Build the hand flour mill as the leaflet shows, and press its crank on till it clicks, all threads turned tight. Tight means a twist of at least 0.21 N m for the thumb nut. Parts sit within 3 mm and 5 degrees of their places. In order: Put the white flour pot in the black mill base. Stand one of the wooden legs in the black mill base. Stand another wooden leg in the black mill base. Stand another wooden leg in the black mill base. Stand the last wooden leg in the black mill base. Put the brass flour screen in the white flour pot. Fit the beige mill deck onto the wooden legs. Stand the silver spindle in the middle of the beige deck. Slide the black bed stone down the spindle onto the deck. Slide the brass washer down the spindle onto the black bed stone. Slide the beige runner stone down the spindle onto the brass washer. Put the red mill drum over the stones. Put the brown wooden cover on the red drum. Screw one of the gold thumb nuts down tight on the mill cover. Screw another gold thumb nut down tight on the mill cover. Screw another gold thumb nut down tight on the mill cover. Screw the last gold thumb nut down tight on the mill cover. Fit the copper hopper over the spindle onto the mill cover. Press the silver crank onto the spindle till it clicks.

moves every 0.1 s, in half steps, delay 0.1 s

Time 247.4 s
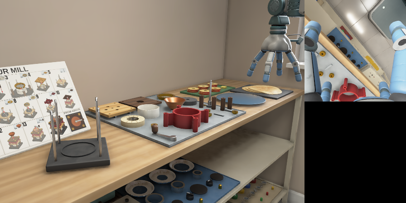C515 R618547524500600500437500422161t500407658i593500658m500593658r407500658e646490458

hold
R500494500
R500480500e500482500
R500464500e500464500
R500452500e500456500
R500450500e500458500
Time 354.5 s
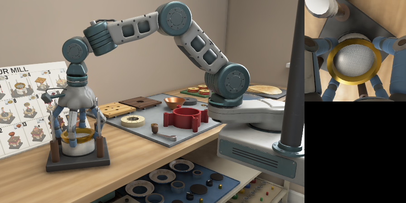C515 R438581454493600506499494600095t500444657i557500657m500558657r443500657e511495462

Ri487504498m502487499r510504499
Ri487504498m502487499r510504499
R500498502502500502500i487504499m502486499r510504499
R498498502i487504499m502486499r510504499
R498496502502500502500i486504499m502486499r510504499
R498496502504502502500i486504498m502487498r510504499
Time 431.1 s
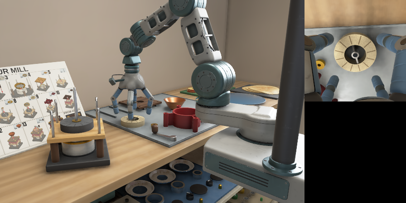C515 R477585526500600500505500600114t500434658i566500658m500566658r434500658e525481489

R500540500
R500524500
hold
hold
Rt500504500i496500500m500495500r504500500
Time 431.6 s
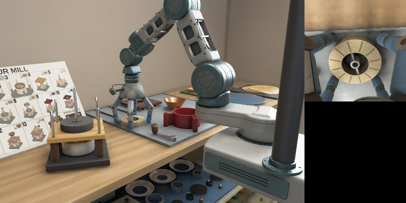C515 R477594526500600500505500600114t500434658i566500658m500566658r434500658e521483492

hold
Rt500504500i496500500
Rt500504500i496500500m500495500r504500500
Rt500504500i496500500m500495500r504500500
Rt500504500i495500500m500495500r504500500
Rt500505500i495500500m500495500r505500500
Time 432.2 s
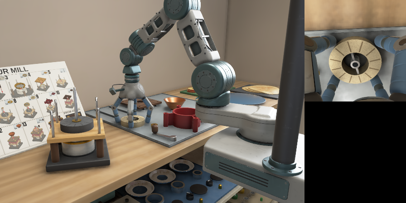C515 R477593526500600500505500600101t500440658i561500658m500559658r439500658e521483492

Rt500505500i495500500m500495500r505500500
Rt500505500i495500500m500495500r505500500
Rt500505500i495500500m500499500r505500500
Rt500500499i495500500r505500500
Rt500503499i495500499m500494499r505500499
Rt500510498i485500497m500483497r515500497
Rt500517497i476500494m500474494r524500494
Rt500518497i474500494m500473494r527500494
Ri474500494m500473494r526500494
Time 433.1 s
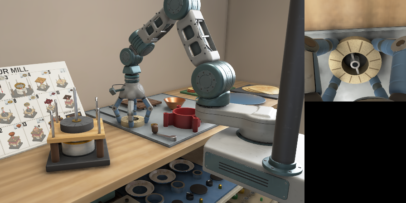C515 R477594526500600500505500600088t500447657i553500657m500553657r446500657e521483492

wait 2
R500474500
R498448496
R493422487
R486406475
R475406454
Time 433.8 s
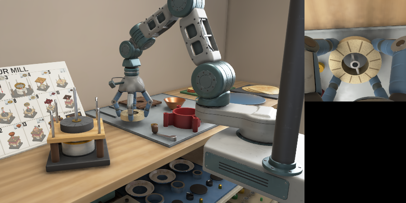C515 R476584525500600500505500600087t500447657i553500657m500553657r447500657e525481488

R466416437
R459430425
R457438421
R456442417
R456442417
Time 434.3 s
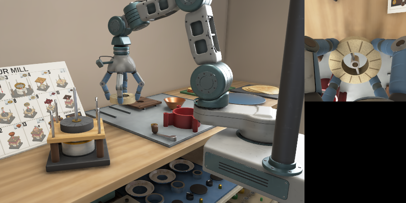C515 R467563509500600500505500600087t500447657i553500657m500553657r447500657e529478476

R456442417
R456442419
R456442419
R456442419
R456444417
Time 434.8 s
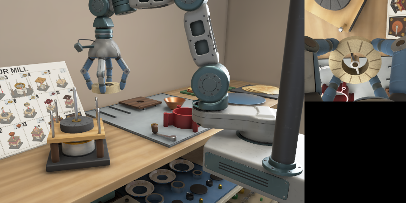C515 R454546484500600500505500600087t500447657i553500657m500553657r447500657e523478465

R456444417
R456442419
R455446421
R457466423
R463488429
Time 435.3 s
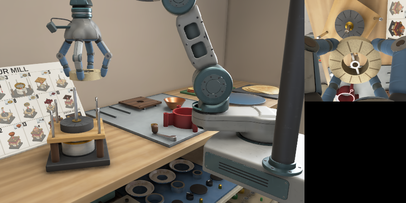C515 R443533464500600500505500600087t500447657i553500657m500553657r447500657e514481458

R477514454
R491530483
R500522500
hold
hold
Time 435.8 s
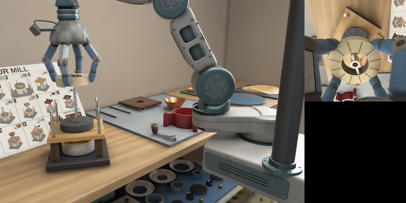C515 R438536454500600500505500600087t500447657i553500657m500553657r447500657e509484453

hold
R500498502
R500502502
R500506500
R502508500
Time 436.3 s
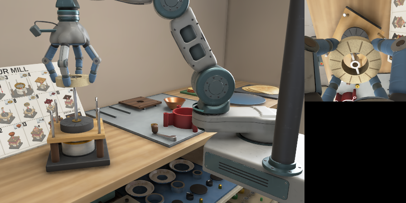C515 R438537454500600500505500600087t500447657i553500657m500553657r447500657e509483454

R502508500
R502508500
R500508500
R500506500
R502506500
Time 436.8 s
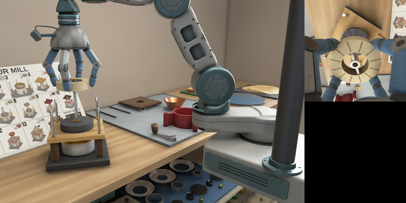C515 R438540454500600500505500600087t500447657i553500657m500553657r447500657e509483453

R502506502
R500508502
R500508500
R502508500
R500498500
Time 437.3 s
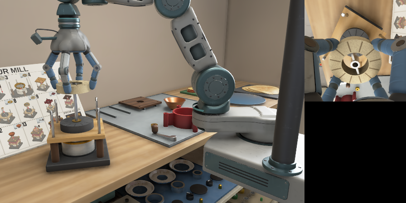C515 R438542454500600500505500600087t500447657i553500657m500553657r447500657e510483454

hold
hold
R502498500
hold
hold
R502496500
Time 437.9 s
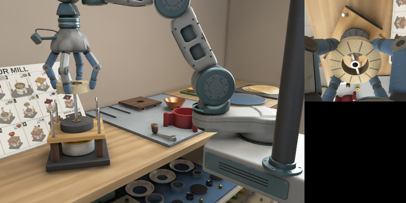C515 R438542454500600500505500600087t500447657i553500657m500553657r447500657e510483454

R504494500
hold
R502494500
R500498500
R500502500
R502506500
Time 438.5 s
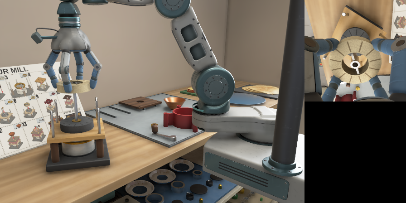C515 R438541454500600500505500600087t500447657i553500657m500553657r447500657e510483454

R502508500
R502506500
hold
R500498500
hold
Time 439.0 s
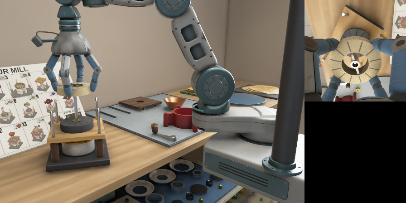C515 R438543454500600500505500600087t500447657i553500657m500553657r447500657e510483454

hold
R500514500
R500532500
R502544500
R502546500
R502546500
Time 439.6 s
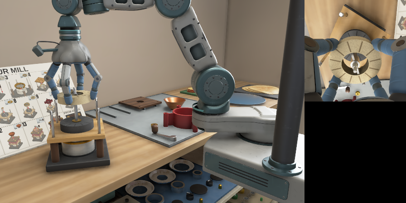C515 R438551454500600500505500600087t500447657i553500657m500553657r447500657e510483454

R502546500
R502546500
R500540500
R500530500
R502518500
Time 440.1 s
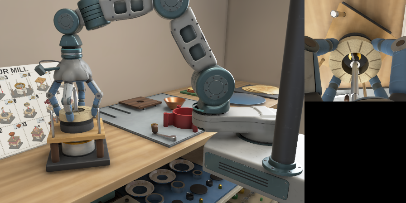C515 R438563454500600500505500600087t500447657i553500657m500553657r447500657e509483454

R502506500
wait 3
R500502500t500512498i480501496m500480496r520501496
Rt500504499i493500499m500493499r507500499
Rt500499500i501500500m500501500r499500500
Rt500497500i503500500m500503500r497500500
Rt500495500i505500500m500505500r495500500
Rt500487500i514500500m500513500r487500500
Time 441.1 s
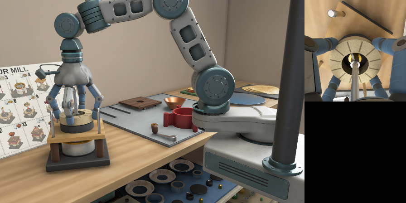C515 R438565454500600500505500600093t500444657i555500657m500556657r444500657e508484454

Rt500489500i512500500r489500500
Rt500493500i508500500m500508500r493500500
Ri502500500m500502500
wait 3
R500474500
R502446500
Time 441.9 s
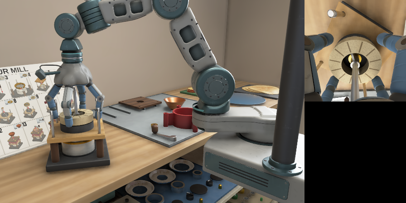C515 R438565454500600500505500600115t500433657i567500657m500567657r434500657e508484454

R510420507
R521410516500502500500t500495500i505500500m500505500r494500500
R544424533500506500500t500491500i509500500m500509500r491500500
R567450551500510498500
R582484562500512498500
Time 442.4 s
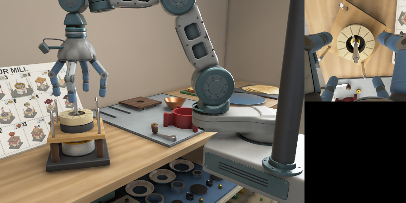C515 R443546457499600500507500600123t500429657i570500658m500570657r430500658e516480455

R588510564500514498500
R588524564500514500500
R588528564500512500500
R588530566500512498500
R588530564500512498500
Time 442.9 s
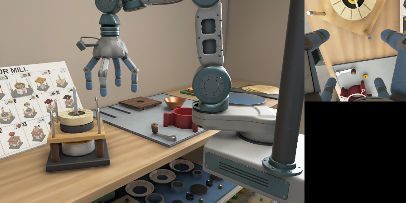C515 R466548474499600500518500598132t500424657i575500657m500575657r425500657e537475460

R588528564500512498500
R588528564500514498500
R586528564500514498500
R586528564500512498500
R586528564500512500500
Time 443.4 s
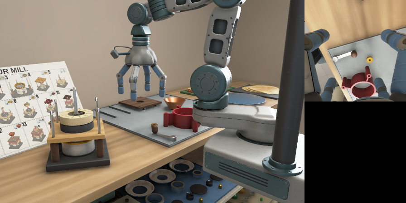C515 R489556492500600500530501595132t500424657i575500657m500575657r425500657e553476461

R588528564500514498500
R588528564502514498500
R586530564502512498500
R586528564500512500500
R586528564500512498500
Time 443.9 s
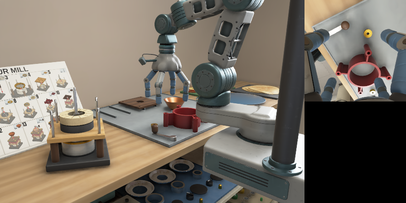C515 R512564509500600500541500591132t500424657i575500657m500575657r425500657e562478461

R580530560502512498500
R571534551502510498500
R548536535500508500500
R523536518e465492512
R506522504e460494497
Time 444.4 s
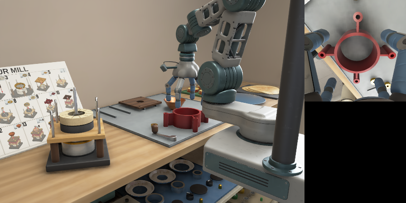C515 R532573524500600500550501587132t500424657i575500657m500575657r425500657e563478466

R498508498502500498500
hold
hold
R500520502e468494504
R500540502e447490514
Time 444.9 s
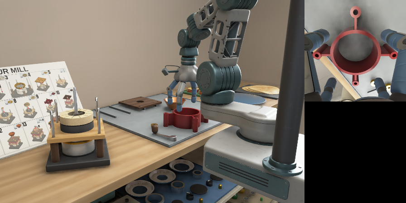C515 R533576524500600500550500587132t500424657i575500657m500575657r425500657e558477466

R500548500e450490523
R502542500e464494522
R502524500
hold
hold
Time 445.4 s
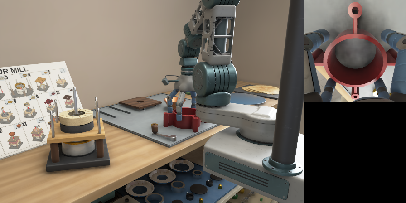C515 R533586525500600500550500587132t500424657i575500657m500575657r425500657e548475471

Rt500506500i495500500m500495500r505500500
hold
Rt500506500i495500500m500495500r505500500
Rt500506500i495500500m500495500r505500500
Rt500506500i495500500m500495500r505500500
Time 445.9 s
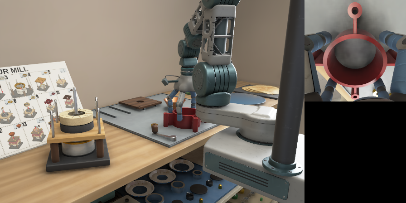C515 R533586525500600500550500587122t500430657i571500657m500571657r429500657e548475471

Rt500506500i495500500m500495500r505500500
R500500500t500500501i495500500m500495500r505500500
Rt500504500
Rt500511500i487500500m500487500r513500500
Rt500517499i478500499m500478499r522500499
Rt500518499i475500498m500475498r525500498
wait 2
R500474500e493500479
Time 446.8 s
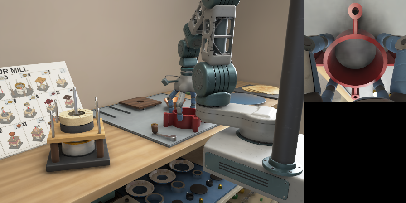C515 R533586525500600500550500587112t500435657i566500657m500566657r435500657e548475471

R496448498e489500457
R479426484500496500500e492502439
R460414469500490500500e501506434
R441420456500486500500e507506436
R426436445500484500500
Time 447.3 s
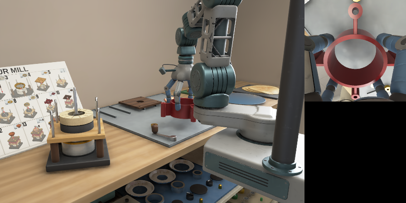C515 R528572522500600500547500588112t500435657i566500657m500566657r435500657e547476459

R420448440500482500500
R418450440500482500500
R418450440498482500500
R418450440498480500500
R420450440500480502500
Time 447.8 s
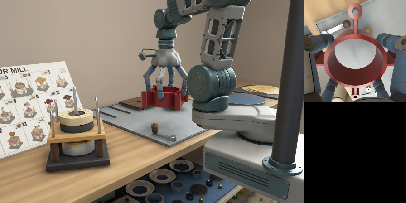C515 R508557506500600500533500594112t500435657i566500657m500566657r435500657e549476449

R420448440500480502500
R420448440500482500500
R418450442500482500500
R418450440498482502500
R420450440498480502500
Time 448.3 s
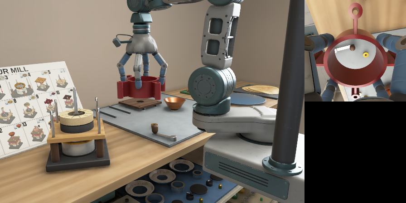C515 R486544490501600501516499599112t500435657i566500657m500566657r435500657e545475449

R420450442500480502500
R420450442500482502500
R420450442500482502500
R420450442500482500500
R418452442500482500500
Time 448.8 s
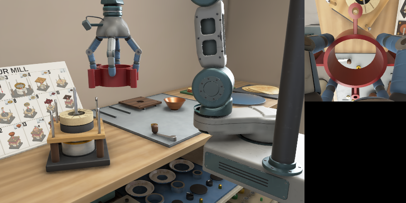C515 R464531473500600500498500600112t500435657i566500657m500566657r435500657e532476451

R418458438500480502500
R418482438500480502500
R424512442500482502500
R443550460500488502500
R467574478500492502500
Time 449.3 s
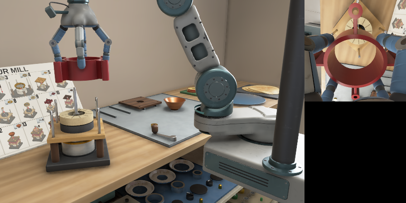C515 R443526457501600500481500598112t500435657i566500657m500566657r435500657e510483450

R488568493
R498548502
R502524504
hold
hold
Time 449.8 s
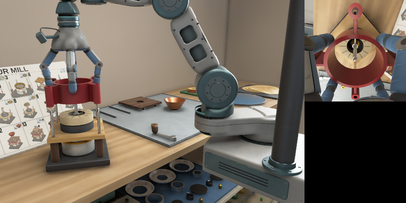C515 R438541454501600500477500597112t500435657i566500657m500566657r435500657e509484448

R502496500
hold
hold
hold
hold
R502498500
